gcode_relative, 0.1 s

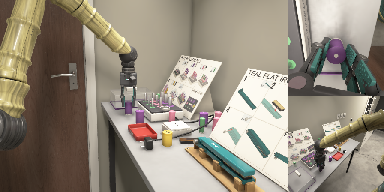R 621 -490 912, -1 0 -100, -23 97 0, 34. Camera -579 -791 1240, 96 18 -23, 18 -98 1

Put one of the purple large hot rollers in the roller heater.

G91 G1 X0.0 Y-0.1 Z3.7 A0.0 B0.0 C0.0 S24.8
